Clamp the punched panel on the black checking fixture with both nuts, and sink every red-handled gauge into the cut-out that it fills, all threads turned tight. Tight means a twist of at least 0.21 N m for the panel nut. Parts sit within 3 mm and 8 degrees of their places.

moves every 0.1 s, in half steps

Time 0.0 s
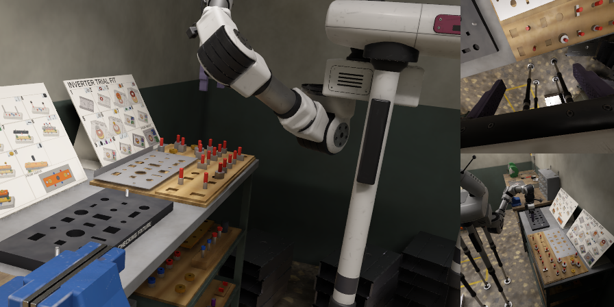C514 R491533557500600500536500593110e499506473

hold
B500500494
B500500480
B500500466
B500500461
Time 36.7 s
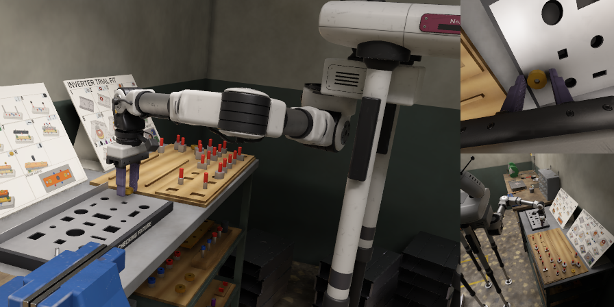C514 R444600519501600500466500406039e510532459

R500500500500392500500e501490502
R500500500500392500500
R500500500500392500500
R500500500499392498500
R501500502499392498500
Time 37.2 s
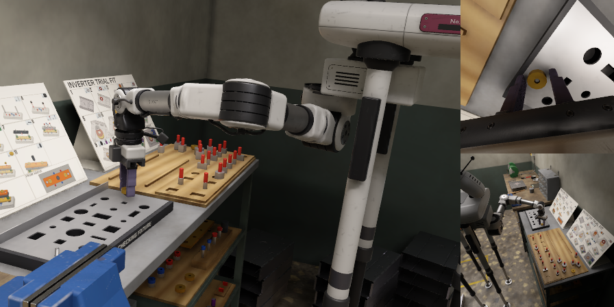C514 R444600519501600500560499420039e510528459

R500500500500392500500
R500500500500392500500
R500500500500390500500e500482506
R501500502500390500500
R501500502500396500500
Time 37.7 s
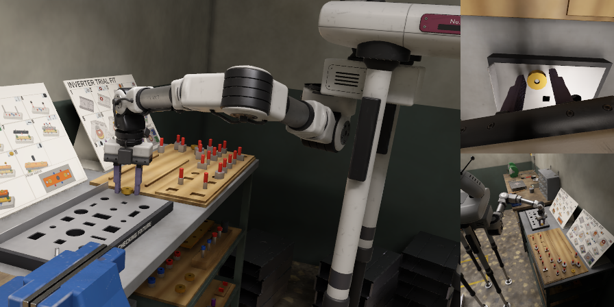C514 R444600519500600500600500507039e510522461

R500498500499414498500
R500500500499438498500
R499500498500466500500
R500500500
hold
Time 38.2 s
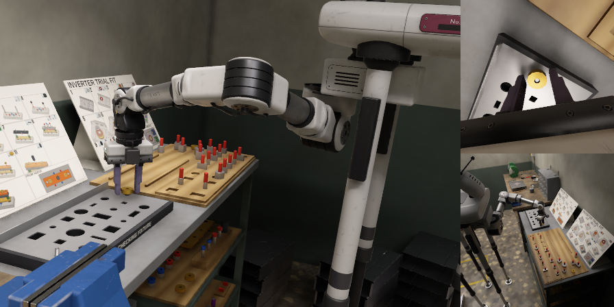C514 R444600519501600500590499544039e510519462

R500500500500500500462
R500500500
hold
hold
hold
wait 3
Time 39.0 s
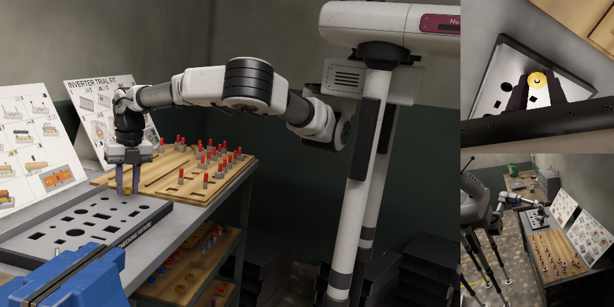C514 R444600519501600500590499545029e510519462

R501500502500546500500e498518494
R501500502500590500500
R500500500500608500500
R500500500500608500500
R500500500500608500500
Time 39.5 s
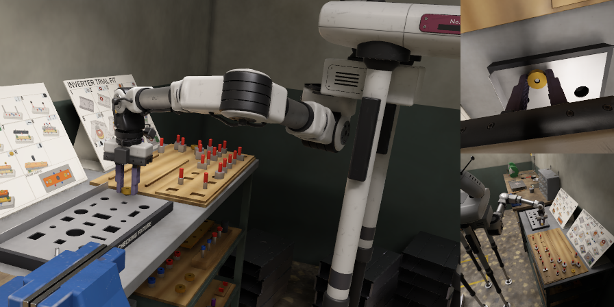C514 R444600519501600500594499466029e510524461

R501500502500608500500
R501500502500608500500
R500500500502610499500
R500500500502610499500
R500500500503608501500
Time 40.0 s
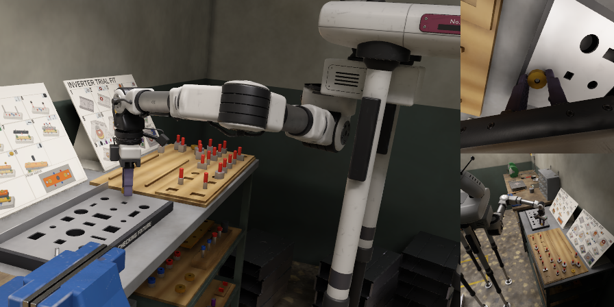C514 R444600519501600499523499403029e509529459

R500500500503608501500
R500500500502608499500
R502500499502608499500
R502500499502608499500
R502500499502610499500
